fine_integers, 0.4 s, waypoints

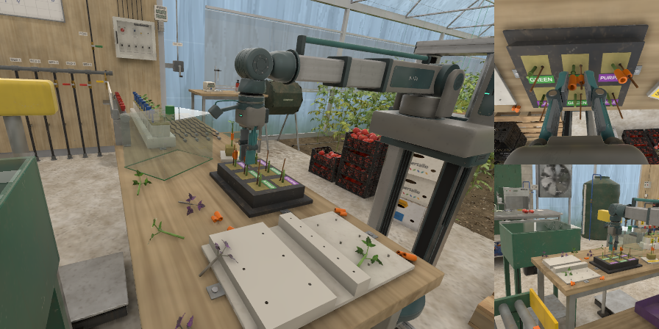R 787 -9 958, 0 0 -100, 0 -100 0, 22. Camera 1099 543 1174, -46 -81 -35, -88 47 7
78715,-918,95845,-31375,-46,56,2232

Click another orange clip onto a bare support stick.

78705,-920,94749,-31374,-46,48,1253
